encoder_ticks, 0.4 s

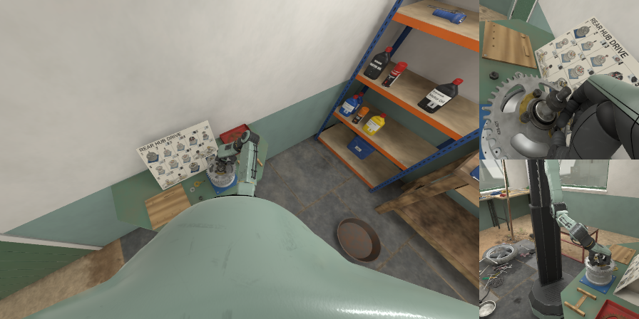R joints 9 21 74 39 -92 -84, 607 49 144, 1 3 -100, 21 98 3, 0, tips 22 43 129, 25 70 132, 8 53 89, -13 48 79. Torso joints 827. Base. Head -3 58. Camera 99 -4 992, 53 -3 -85, -5 -100 0
2150,2287,2895,2487,1000,1091,0,22,43,129,25,70,132,8,53,89,-13,48,79,827,0,0,2048,2012,2708

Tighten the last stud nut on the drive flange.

2149,2239,2968,2464,1066,1217,0,23,50,125,26,61,127,8,53,85,-13,48,75,826,0,0,2048,2013,2708
